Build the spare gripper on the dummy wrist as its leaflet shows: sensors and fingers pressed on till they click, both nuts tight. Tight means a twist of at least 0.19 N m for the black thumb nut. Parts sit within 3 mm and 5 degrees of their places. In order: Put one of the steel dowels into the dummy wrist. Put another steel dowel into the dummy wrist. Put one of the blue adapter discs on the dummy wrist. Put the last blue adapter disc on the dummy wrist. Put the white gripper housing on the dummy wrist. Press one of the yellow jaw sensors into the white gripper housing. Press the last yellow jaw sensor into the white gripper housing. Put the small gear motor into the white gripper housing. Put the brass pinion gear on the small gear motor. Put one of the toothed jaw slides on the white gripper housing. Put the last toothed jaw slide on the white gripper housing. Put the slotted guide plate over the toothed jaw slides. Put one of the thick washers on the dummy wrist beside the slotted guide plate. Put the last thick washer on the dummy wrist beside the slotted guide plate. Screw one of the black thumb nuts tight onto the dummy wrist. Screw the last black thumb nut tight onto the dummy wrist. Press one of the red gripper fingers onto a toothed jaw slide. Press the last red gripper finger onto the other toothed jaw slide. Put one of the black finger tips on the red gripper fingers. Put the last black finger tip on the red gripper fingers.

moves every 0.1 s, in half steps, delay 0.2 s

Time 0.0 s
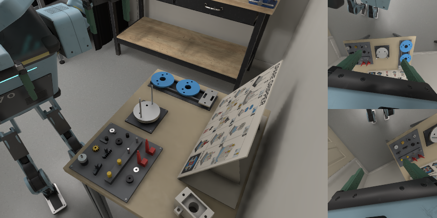C548 R418597335501600500573499568110e352570307 L463594419499600500572501569110e453559493

hold
B501498498
B504493493
B508486487
B511480481
B514474475
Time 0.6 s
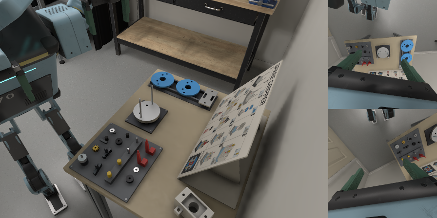C548 R416597331501600500575499567110e349570304 L462594415499600500574501567110e454559488

B516470471
B518467468
B518465466
B518465466
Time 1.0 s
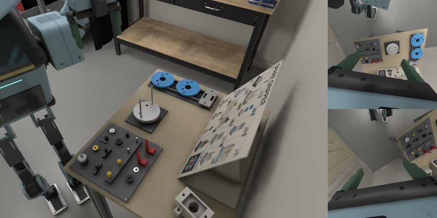C548 R403597312501600500580499560110e334570291 L456594392499600500579501561110e454559467

B518467468
B516470471
B514474475
B511480480
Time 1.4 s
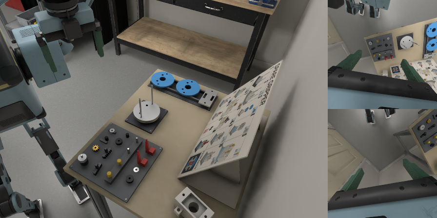C548 R387597293501600500585499552110e316570279 L447594367499600500585501553110e452559442

B508486487
B504493493
hold
hold
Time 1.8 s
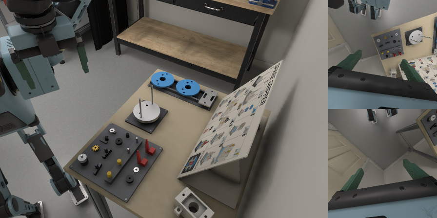C548 R378598284501600500588499548110e307570273 L442594355499600500587500549110e450559430

hold
hold
hold
hold
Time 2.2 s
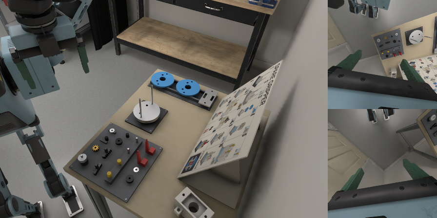C548 R379597285501600500588499548110e308570274 L442594356499600500587501549110e451559430

hold
L503502501500500500460
L507512502500496500460
L516528503500492500460
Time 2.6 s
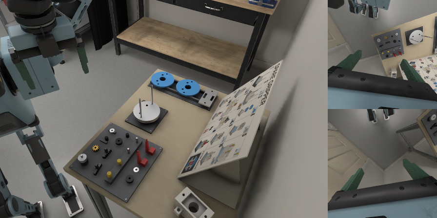C548 R379597285501600500588499548110e307570274 L442594356499600500587501549105e451559430

L530548507500484500460
L541564510500480500460
L549578514500476500460e528542522
L553588514500472500473e529546524
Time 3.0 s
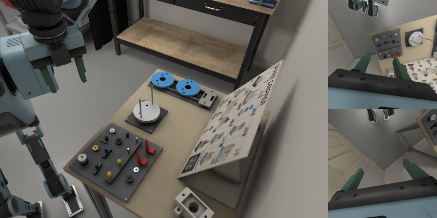C548 R379597285501600500588499548110e307570274 L448604358499600500581501558047e455564433

L556592516500470500500e533552523
L557592515499470498500e532554521
L557592515499470498500e530554520
L557592513499472498500e525550517
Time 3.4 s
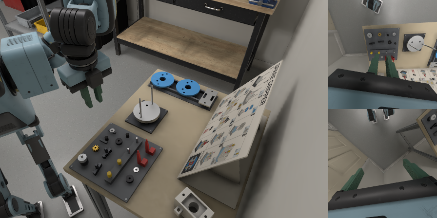C548 R379597285501600500588499548110e307570274 L460623361499600500567501574020e462575438

L557592513500472500500e520546515
L556592516500470500500e514540512
L556592516499470498500e511532509
L553590514501474497500e511526503
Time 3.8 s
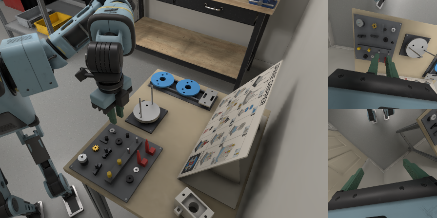C548 R379597285501600500588499548110e307570273 L472643364498600500550501587020e466585441

L544580511502478499500e510520499
L532566508500484500500
L518546505499492498500
L507528502
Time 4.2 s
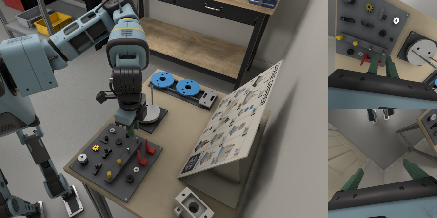C548 R379597285501600500588499548110e307570274 L481660367498600500535501594020e469590441

L500512500
hold
hold
L500500500
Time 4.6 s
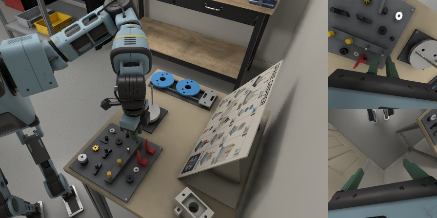C548 R379597285501600500588499548110e307570274 L482664367499600500534500594020e469591441

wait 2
L498512501
L499524503
L498526501
L500520500
L500510500
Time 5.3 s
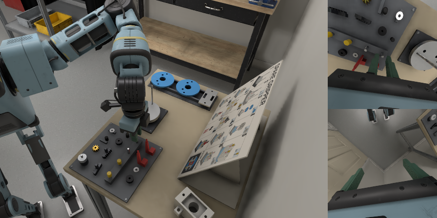C548 R379597285501600500588499548110e307570274 L481667367499600500534500594020e470593440

hold
L500500500
hold
hold
hold
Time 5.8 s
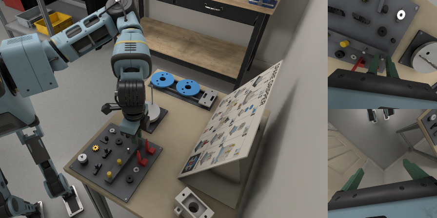C548 R379597285501600500588499548110e307570274 L481669367499600500534500594020e470593440

L500500500498500501480
hold
hold
hold
hold
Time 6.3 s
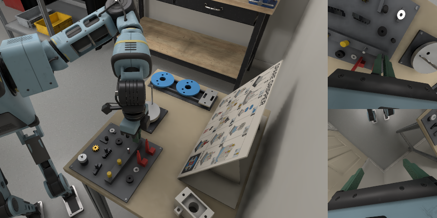C548 R379597285501600500588499548110e307570274 L481669367499600499534501594007e470593440

hold
L500488500
L500474500
L500464500
L498460501
L494450508501496502500
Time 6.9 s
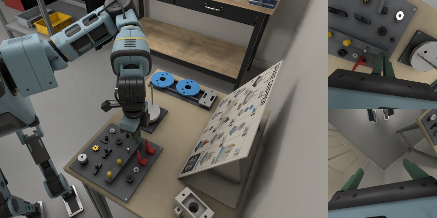C548 R379597285501600500588499548110e307570274 L481665367499600499534501594007e469591441

L488440523501490502500
L476434550502480499500
L468436576502470499500
L474448595500460500500
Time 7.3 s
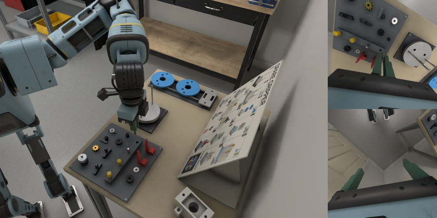C548 R379597284501600500588499548110e307570274 L479653372499600499526501597007e462584446

L490462604501454502500
L516476608503450501500e417496561
L538492603503450501500e446526553
L554526588503456501500e479538538
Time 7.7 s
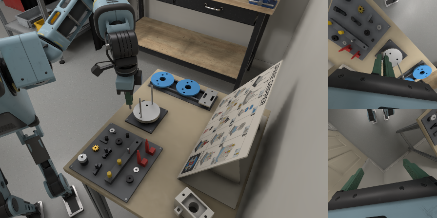C548 R379597285501600500588499548110e307570274 L477644393499600499494501600007e441577461

L558556567503466501500e500528519
L543570541502478499500
L523570518
L510554505501496497500
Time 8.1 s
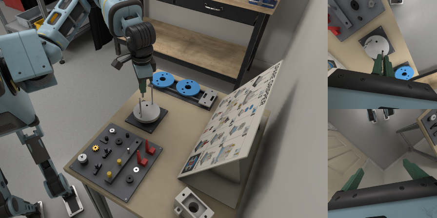C548 R379597285501600500588499548110e307570274 L487653408498600499468501595007e439584466

L504532501
L502514499
L500506500
hold
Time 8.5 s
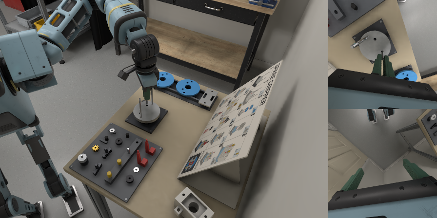C548 R379597285501600500588499548110e307570274 L488661409499600499466501594007e441585465

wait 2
L500502500
L500506500497500499500
L500512500
L500514500
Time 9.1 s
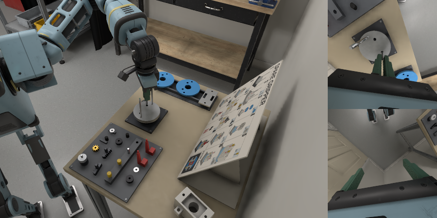C548 R379597285501600500588499548110e307570274 L488661409499600499467501594007e441585465

L500510500
hold
hold
L500506500
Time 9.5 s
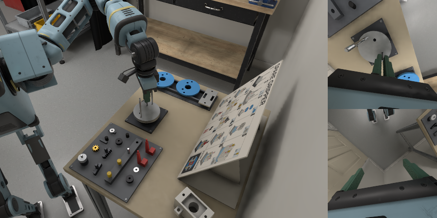C548 R379597285501600500588499548110e307570274 L488664409500600498467502594007e441585465

L500512500
L500514500
L500510500
hold
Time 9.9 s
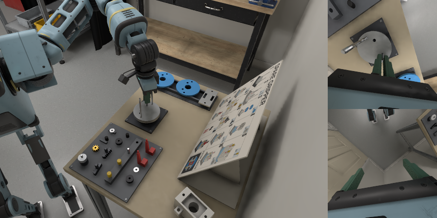C548 R379597285501600500588499548110e307570274 L488666409500600498466502594007e442586465

hold
hold
L500502500500500500510
hold
hold
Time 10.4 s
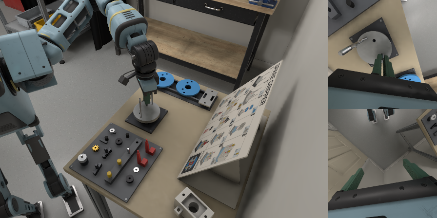C548 R379597285501600500588499548110e307570274 L488666409500600498467502594009e442586465

hold
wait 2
L500484500501500502503
L499466498
L499444496502498499500
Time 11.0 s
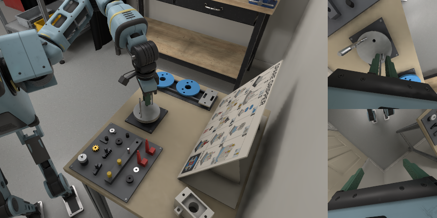C548 R379597285501600500588499548110e307570274 L488665409499600498467501594017e442586465

L496426489502496499500
L491418467500488500500
L486422446498478501500
L481446422500468500500
